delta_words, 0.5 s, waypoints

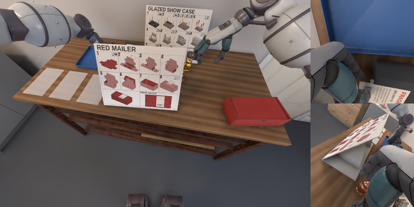R 253 373 486, 0 100 -5, -100 0 1, 62, tips 21 17 153, 30 100 155, 6 99 155. L -214 489 697, 89 34 31, 21 -90 38, 12, tips 22 -35 153, 24 -81 154, 8 -54 93. Base. Camera 1343, 0 84 54, 100 0 0

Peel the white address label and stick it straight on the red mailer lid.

R near 1t499500500i500501500m500500500 L right 0 close 7t500494500i500504501m500500500 B500500500
